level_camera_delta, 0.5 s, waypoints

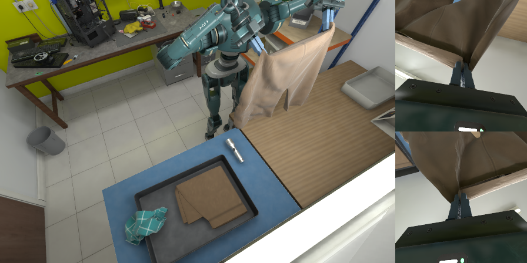R 224 432 625, 60 64 -48, 74 -23 63, 3. L 511 423 767, -2 63 -78, 96 24 17, 4. Base. Camera 1021, -4 84 54, 100 4 0

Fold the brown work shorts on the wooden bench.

R499499500501500501497 L501500501501500500496 B500500500
